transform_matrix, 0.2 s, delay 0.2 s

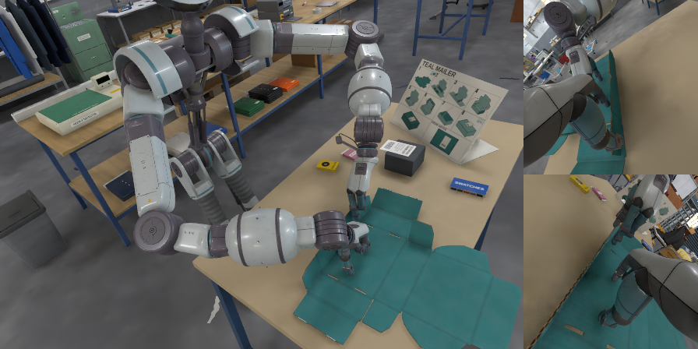R 715 -79 822, 16 2 -99, -7 100 0, 51, tips 20 8 153, 21 104 154, 9 54 85. L 631 81 867, 7 3 -100, -33 94 0, 48, tips 22 -11 153, 22 -105 155, 9 -54 93. Base. Camera 1049 -662 1673, -61 52 -60, 73 67 -17
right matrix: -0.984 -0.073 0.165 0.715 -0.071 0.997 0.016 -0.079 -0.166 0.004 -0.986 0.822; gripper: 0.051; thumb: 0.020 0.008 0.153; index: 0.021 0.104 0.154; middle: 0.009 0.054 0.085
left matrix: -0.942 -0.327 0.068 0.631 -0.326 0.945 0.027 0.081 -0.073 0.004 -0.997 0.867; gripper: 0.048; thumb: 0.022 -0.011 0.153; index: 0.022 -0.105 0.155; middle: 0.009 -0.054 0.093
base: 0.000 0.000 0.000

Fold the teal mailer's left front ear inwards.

right matrix: -0.985 -0.075 0.154 0.716 -0.074 0.997 0.017 -0.081 -0.155 0.005 -0.988 0.797; gripper: 0.047; thumb: 0.021 0.012 0.154; index: 0.022 0.104 0.155; middle: 0.009 0.054 0.089
left matrix: -0.996 0.072 0.061 0.656 0.070 0.997 -0.027 0.068 -0.062 -0.023 -0.998 0.870; gripper: 0.047; thumb: 0.021 -0.011 0.154
